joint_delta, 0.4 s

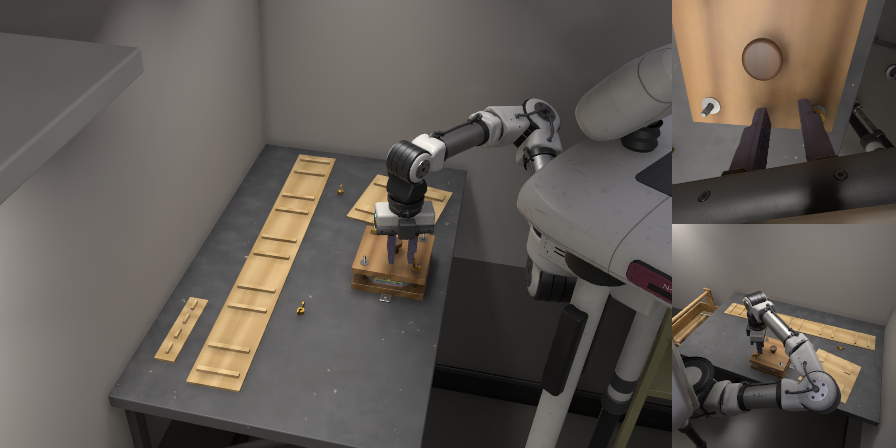R joints 48 106 -66 135 118 -94 129, 514 126 84, 0 0 -100, -61 -80 0, 28. Torso joints 519. Base. Camera -222 960 987, 60 -53 -60, -66 -75 1

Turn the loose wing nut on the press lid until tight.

R515492529545519493441501
